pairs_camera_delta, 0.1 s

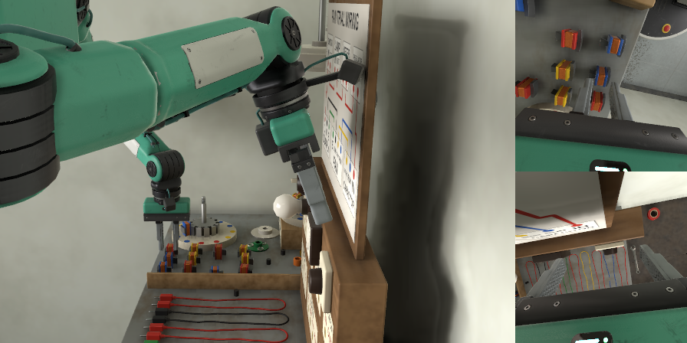R 77 32 722, 34 90 27, -1 30 -96, 110. L -225 185 1399, -1 96 30, -100 0 -6, 25. Base. Camera 653, 1 -96 -30

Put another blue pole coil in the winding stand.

R: position x=+0 y=+0 z=+0 | L: position x=+1 y=+7 z=+0 rotation rx=-0.5 ry=+0.5 rz=+0.0 | base forward=+0 left=+0 turn_left=+0.0
